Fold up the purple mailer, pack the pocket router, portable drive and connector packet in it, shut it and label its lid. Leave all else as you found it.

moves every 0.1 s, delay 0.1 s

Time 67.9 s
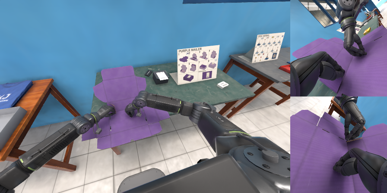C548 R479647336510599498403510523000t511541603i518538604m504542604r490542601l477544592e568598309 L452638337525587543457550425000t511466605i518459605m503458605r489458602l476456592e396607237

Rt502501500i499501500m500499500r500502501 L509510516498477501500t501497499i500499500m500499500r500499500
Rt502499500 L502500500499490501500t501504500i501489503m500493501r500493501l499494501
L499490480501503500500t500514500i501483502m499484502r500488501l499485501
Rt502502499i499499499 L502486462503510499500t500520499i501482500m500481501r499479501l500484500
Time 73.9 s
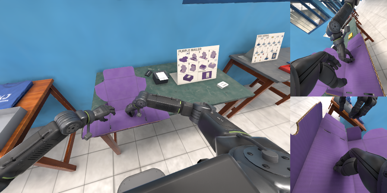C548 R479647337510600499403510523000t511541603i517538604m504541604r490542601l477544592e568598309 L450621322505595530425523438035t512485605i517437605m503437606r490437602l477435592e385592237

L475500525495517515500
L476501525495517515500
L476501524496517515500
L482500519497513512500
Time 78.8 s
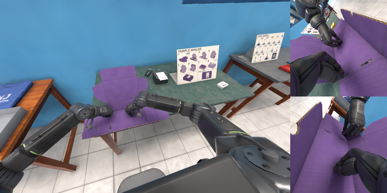C548 R479647337509600499403510523000t511541603i517538604m504541604r490543602l477544592e567598310 L444641333486596523415500448000t511469604i517459603m503457605r489453602l478453592e393597249

L513513506499489499500
L509515505499492500500i500506498r501502499l497502500
Rt504513494 L505517503
R504512498r500499500 L502517502t503482492i500508496r500501500l501502500
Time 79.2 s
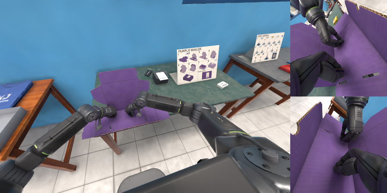C548 R479647337509600499403510523000t511541603i517538604m504541604r490542602l477544592e567598310 L449646334483597520421499438000t513467604i518456605m503457605r490456601l475455592e396601250

R504507498
R508501498499501500500 L499511501500499500500i499505498l502502500
R526493497499504502500t504514493 Lt501480491i499507497m501505498
R545486497499507505500m500495498r500499500
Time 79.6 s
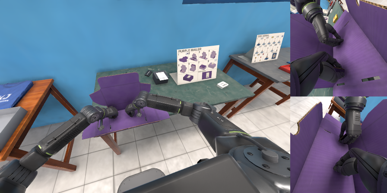C548 R480647336510600498403510524000t511542603i517539604m504542605r490541602l477544592e570598309 L449647334484596521422500437000t513468604i517457604m503458604r490456601l477457592e397601250

R560482501500509507500t504512494i499494497
R566483505499509508500
R568486512499508508500t504513494i499493497
R567487520498507508500t504514493i500492497
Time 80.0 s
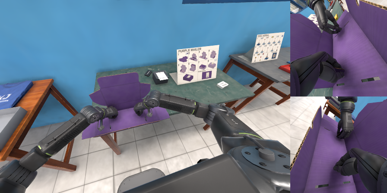C548 R500641337501600497406502533000t510542602i517539604m503542605r490540602l477544592e590593302 L449647334483596521422500437000t513468604i517457604m503458605r490456601l477458592e397601250

R563487529497506509500
R559488538496504509500t504509496i500495498m501496498
R551490547495502509500t501497501i499502501m500499500r499501500
R541493555494500508500t500496501i500503501
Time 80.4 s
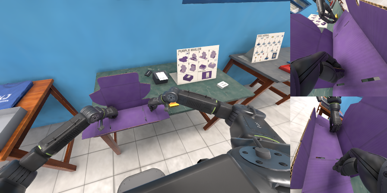C548 R519637348491599494408494538000t511541603i518539604m503542605r490541602l477544592e601586297 L449647334483596521422500437000t513468604i517457604m503458605r490456601l477458592e396601250

R523499562493497508500
R502504563492495508500i501502501m500499500
R478509554491493508500t500498500
R459511540491493507500m500500501
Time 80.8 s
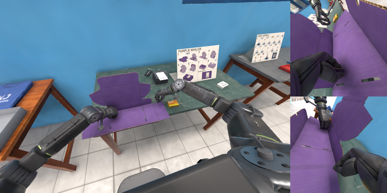C548 R523638367482597484407488535000t511540603i519540605m502542606r489541602l477544592e589589305 L449647334483596521422500437000t513468604i517458604m503458605r490456601l477458592e396601250

R450510522492493505500i501502501m499500500
R453507506495494504500t500499500m499500500e454502519
R472504487501493506500m500500499
R493502474507493510500m501500500
